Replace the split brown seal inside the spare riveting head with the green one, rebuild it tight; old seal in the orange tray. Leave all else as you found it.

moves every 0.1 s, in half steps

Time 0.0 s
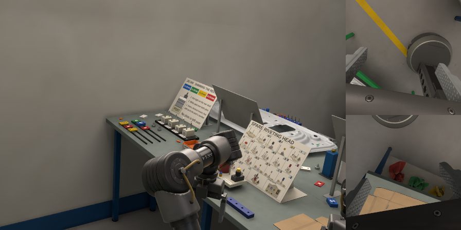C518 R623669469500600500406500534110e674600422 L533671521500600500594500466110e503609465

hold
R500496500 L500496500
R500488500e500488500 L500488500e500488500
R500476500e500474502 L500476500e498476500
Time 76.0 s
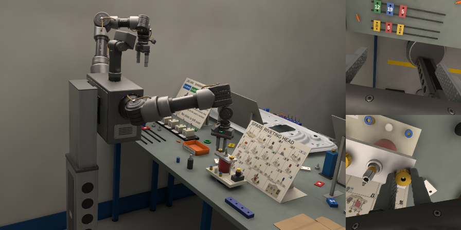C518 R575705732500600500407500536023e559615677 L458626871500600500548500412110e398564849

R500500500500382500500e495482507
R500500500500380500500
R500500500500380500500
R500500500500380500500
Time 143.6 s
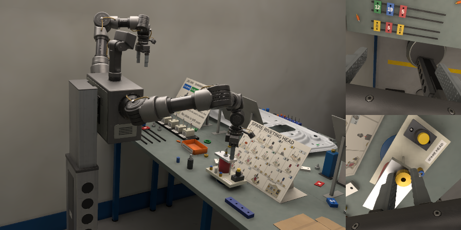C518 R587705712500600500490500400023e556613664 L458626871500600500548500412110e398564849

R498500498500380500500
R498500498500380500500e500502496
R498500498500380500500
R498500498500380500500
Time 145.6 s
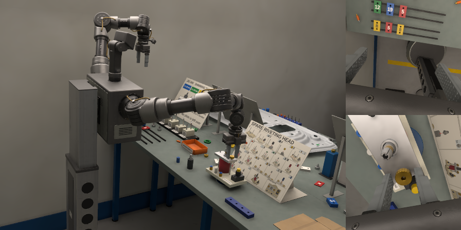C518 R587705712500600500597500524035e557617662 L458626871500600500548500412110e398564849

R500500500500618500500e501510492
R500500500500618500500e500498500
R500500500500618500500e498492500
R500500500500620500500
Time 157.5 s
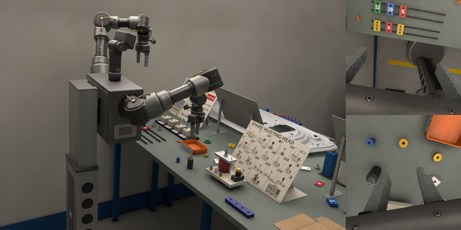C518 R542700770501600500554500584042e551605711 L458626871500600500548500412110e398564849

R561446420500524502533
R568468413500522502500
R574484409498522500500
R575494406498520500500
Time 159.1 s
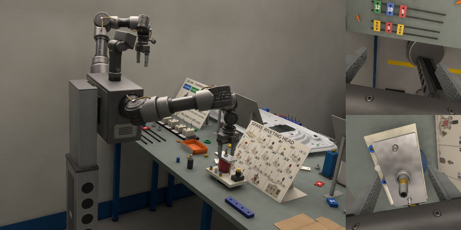C518 R581709722500600500585500553075e558615670 L458626871500600500548500412110e398563849

R500504500
hold
R498500500500500500478
hold
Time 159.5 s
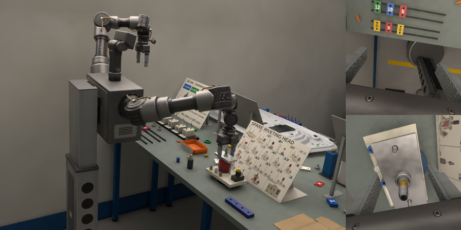C518 R581709722500600500585500553075e558616670 L458626871500600500548500412110e398563849

hold
hold
hold
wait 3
R500486500
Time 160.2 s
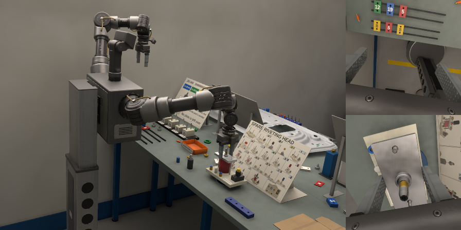C518 R581709722500600500585500553058e558616670 L458626871500600500548500412110e398563849

R500474500
R500464500
R500464500
R500462500
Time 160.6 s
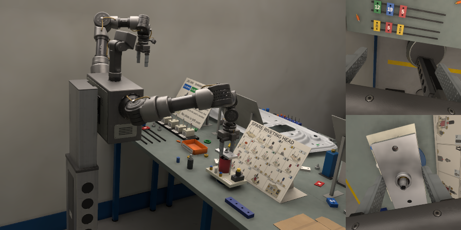C518 R581704722500600500585500553058e557612670 L458626871500600500548500412110e398563849

R500464500
R500464500
R498464500e490474501
R493456505e486468504
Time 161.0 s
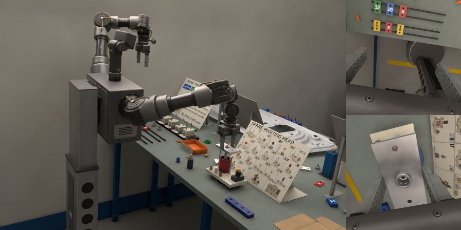C518 R581696722500600500585500553058e555608669 L458626871500600500548500412110e398563849

R482450516
R455460544
R430478569
R415494583
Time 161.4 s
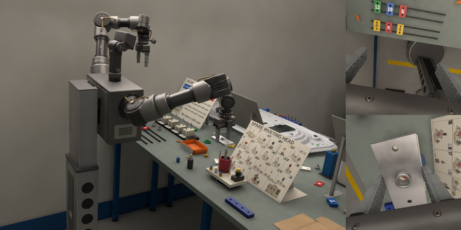C518 R573689729501600500585500553058e554603674 L458626870500600500548500412110e398564849

R414498587
R413500585
R411498585e495488575
R411498583e490486582
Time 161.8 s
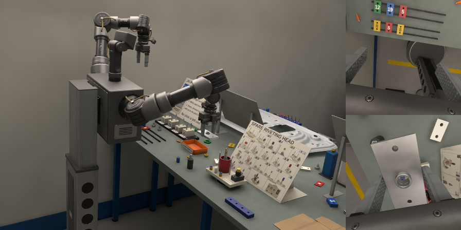C518 R555689747501600500585500553058e553601688 L458626871500600500548500412110e398564849

R411498583e486490586
R413500583e482494589
R415500585e477496591
R413504585e471498596
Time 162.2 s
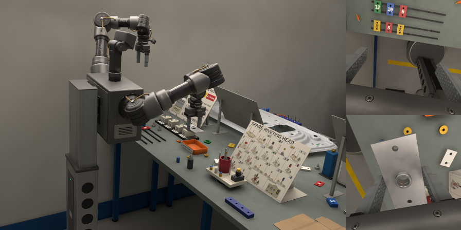C518 R537689764500600500585500553058e549599707 L458626871500600500548500412110e398563849

R415512583e469506596
R417528578e469520596
R424548573e471534594
R439572560e478552585
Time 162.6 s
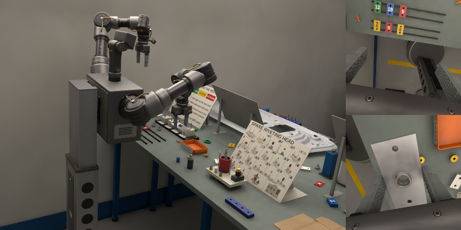C518 R520695780500600499585500553058e542603727 L457626871500600500548500412110e398564849

R453592548e485568574
R469608530e495578557
R484612516e499580542
R495612505
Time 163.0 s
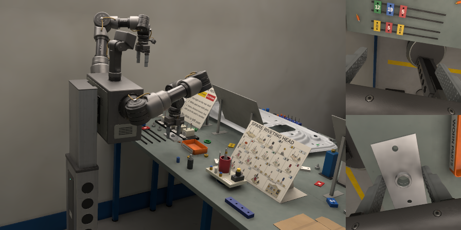C518 R513713787500600499585500553058e540618740 L458626871500600500548500412110e398563849

R500604500
R502588498
R502572498
R502546498
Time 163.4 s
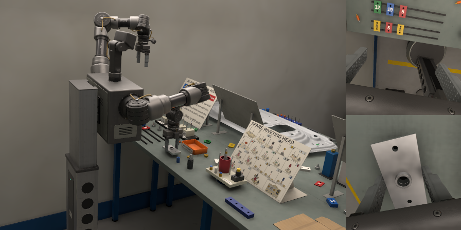C518 R512735787500600500585500553058e540633744 L458626871500600500548500412110e398564849

R502526498
hold
R500502498
hold
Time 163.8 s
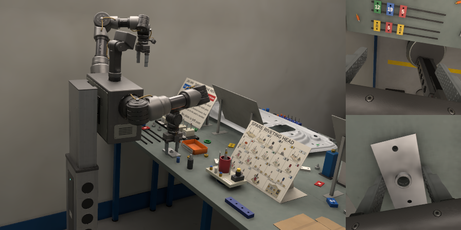C518 R512738787500600500585500553058e540635744 L458626871500600500548500412110e398564849

hold
R500502500500500500520
hold
hold
hold
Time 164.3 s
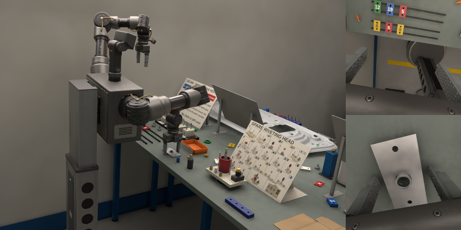C518 R512738787500600500585500553078e540636744 L458626871500600500548500412110e398564849

hold
hold
R500488500
R500468500
R500438500
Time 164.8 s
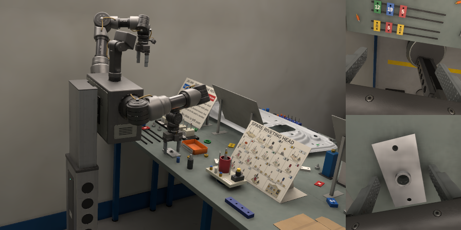C518 R513735787500600500585500553078e541634744 L458626871500600500548500412110e398564849

R500412498
R502392498
R503388496e497412472
R512390486e498416464
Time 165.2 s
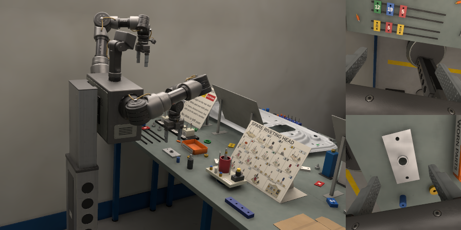C518 R513715787500600500585500553078e540618740 L458626871500600500548500412110e398564849

R523394477e504418449
R538404461
R554420447
R567440436500500502497
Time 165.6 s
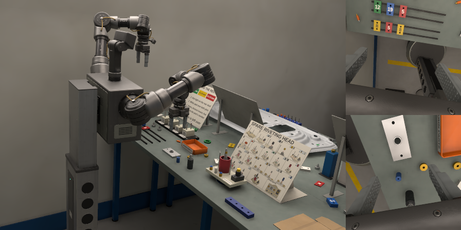C518 R520695780500600500585500553078e543604727 L457626871500600500548500412110e398563849

R576460427
R579480422
R581492420
R583496420
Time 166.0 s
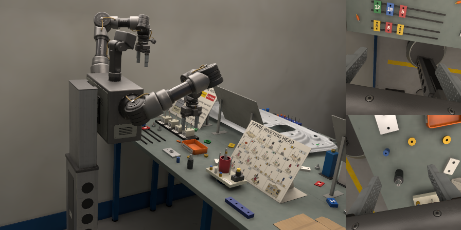C518 R536690765499600501585500553075e550601707 L458626871500600500548500412110e398563849

R583500420e518500413
R583500420e512500416
R581500418e508502418
R583500418
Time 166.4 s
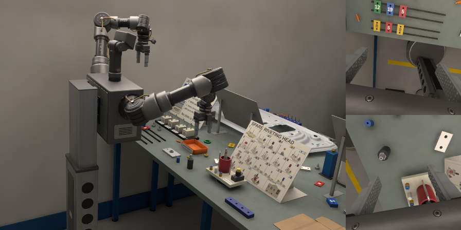C518 R553690748499600500585500553075e553601689 L458626871500600500548500412110e398564849

R583500420
R583500420
R581500420
R578508424
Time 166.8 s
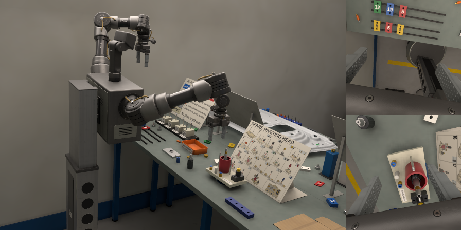C518 R571690732499600500585500553075e554603675 L458626871500600500548500412110e398564849

R569524433
R551542452
R525554477
R507556495
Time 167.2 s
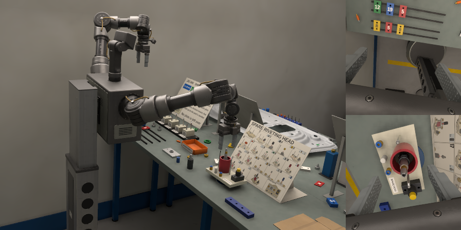C518 R581697722499600500585500553075e556609669 L458626871500600500548500412110e398564849

R500550500
R498534500500500498500e506516503
R498516500e502504504
Re500498502
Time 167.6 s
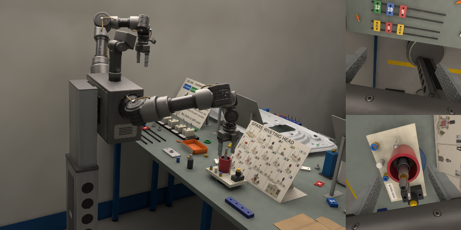C518 R581705722500600500585500553075e557613670 L458626871500600500548500412110e398563849

R500500500
hold
R500504500
R500520500
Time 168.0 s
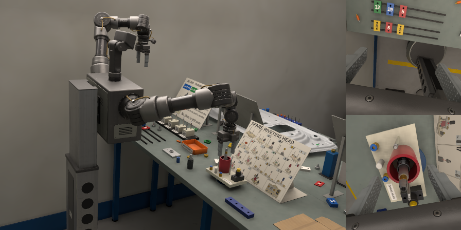C518 R581705722500600500585500553075e557613670 L458626871500600500548500412110e398563849

R500536500
R500546500
R500544502
R500528500
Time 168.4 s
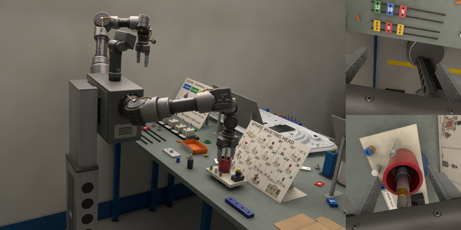C518 R581714722500600500585500553075e559618671 L458626871500600500548500412110e398563849

R498510500
hold
R498498500500500500478
hold
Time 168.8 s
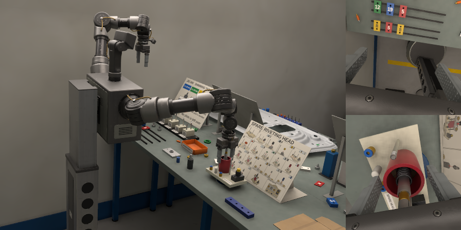C518 R581715722500600500585500553065e559619671 L458626871500600500548500412110e398563849

hold
hold
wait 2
R500486500
R500472500
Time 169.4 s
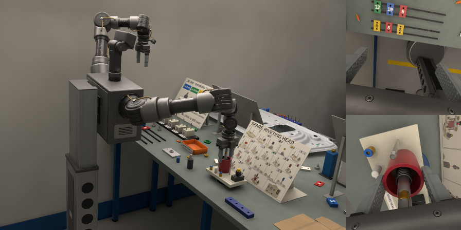C518 R581714722500600500585500553057e559618671 L458626871500600500548500412110e398563849

R500462500
R500460500
R500458500
R500454500
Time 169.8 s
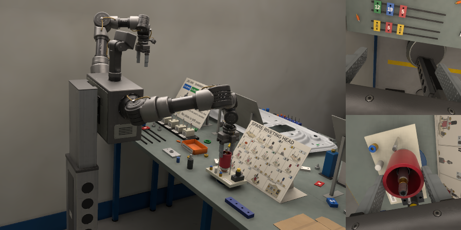C518 R581707722500600500585500553057e558614670 L458626871500600500548500412110e398563849

R500438500
R500420500e480450498
R498408500e476444499
R496406502e476446503
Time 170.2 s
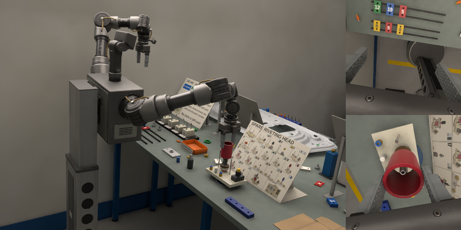C518 R581691722500600500585500553057e554605669 L458626871500600500548500412110e398564849

R488408518e474438515
R476422535e472436532
R457450564e479454547
R440480586e493478559
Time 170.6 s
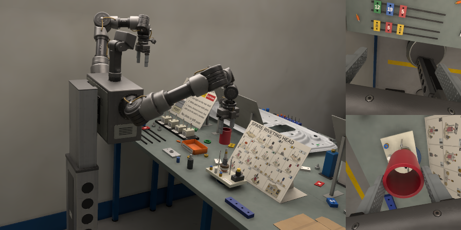C518 R577676729500600500585500553057e549594674 L458626870500600500548500412110e398564849

R433504597e500494568
R433518597e503502572
R438536588e507514572
R443554583e511526573
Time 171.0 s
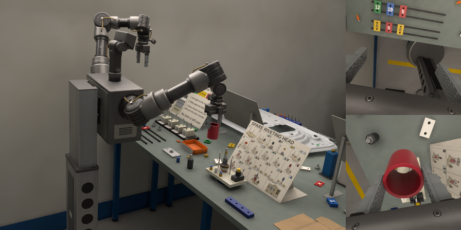C518 R563679748500600499585500553057e549594689 L458626871500600500548500412110e398564849

R454576568
R466594550
R477606531
R488612516
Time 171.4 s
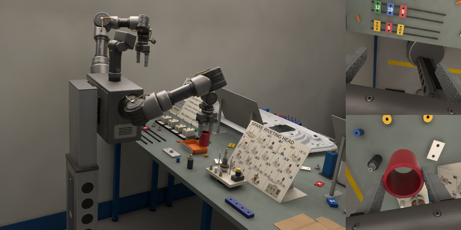C518 R555697759500600499585500553057e553605702 L458626871500600500548500412110e398564849

R497608504
R500602500
R500584498
R500568500
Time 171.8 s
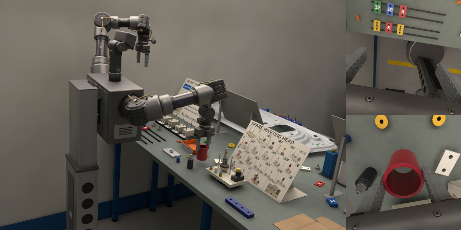C518 R554718760500600500585500553057e557619706 L458626871500600500548500412110e398564849

R500544500
R500526498
hold
R500502498
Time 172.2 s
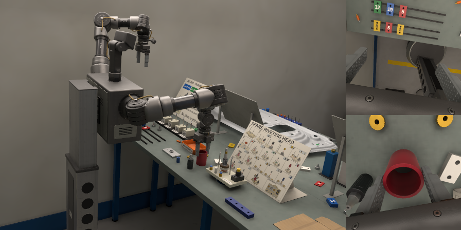C518 R555725760500600500585500553057e558624707 L458626871500600500548500412110e398564849

hold
hold
R500500500
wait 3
R500500500500500500520
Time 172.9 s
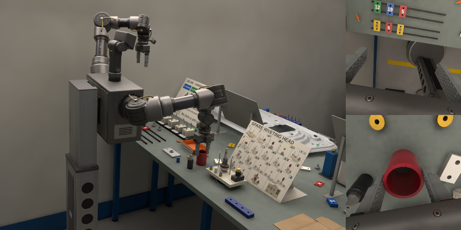C518 R555725760500600500585500553057e558624707 L458626871500600500548500412110e398564849

hold
hold
hold
R500492500
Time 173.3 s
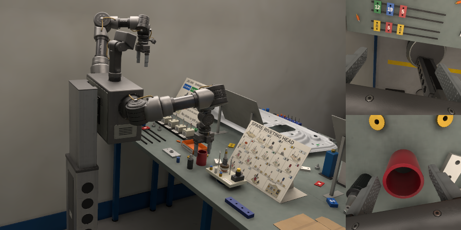C518 R555725760500600500585500553077e558624707 L458626871500600500548500412110e398564849

R500474498
R500448498504508502500
R500418498513532507500
R505402493521554510500
